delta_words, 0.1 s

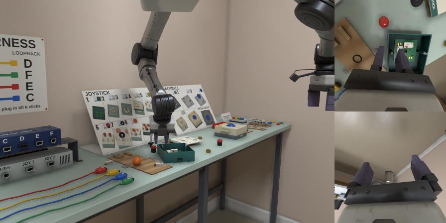R 538 114 939, 0 100 0, -5 0 100, 94. L -23 279 1094, -5 88 48, 99 0 11, 31. Base. Camera 362, 0 15 99, 100 -1 0

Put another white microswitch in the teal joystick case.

R right 0 L left 57 up 1 near 19 tipnear 1 cw 10 B500500500
